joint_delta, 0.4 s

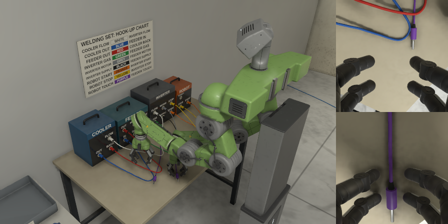R joints -39 -19 60 45 145 104 -39, 387 42 19, 3 -3 -100, -69 -72 0, 30, tips 18 -22 146, 18 24 146, -18 22 146, -18 -23 146. L joints 3 -24 85 42 47 -130 76, 483 218 168, 0 0 -100, -85 -52 0, 44, tips 19 30 146, 18 -30 146, -18 -30 146, -18 30 146. Torso joints 841. Base. Camera -419 1025 1227, 56 -63 -53, -74 -67 1

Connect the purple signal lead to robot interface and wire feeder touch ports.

R500505486500509482508487t500509497i500488496m500488496r500513496 L500502499499500500500499i500500500m500500500r500500500 B500500500
